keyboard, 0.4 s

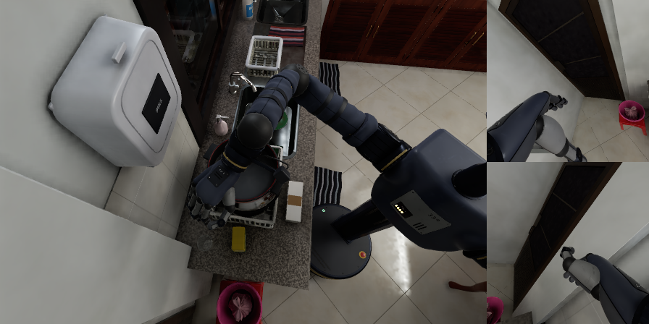R -94 567 133, -18 95 -27, -71 -31 -63, 0, tips 54 90 70, 21 71 125, 4 71 125, -13 72 122, -28 74 109. L 272 444 -265, 0 100 0, 81 0 58, 96, tips 15 12 123, 21 -106 124, 4 -106 125, -13 -107 122, -28 -104 102. Camera 2105, -4 91 42, 100 4 0

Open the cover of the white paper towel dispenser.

R> a4 r63 w86 k9 e4 j15 thumb -1 0 -1
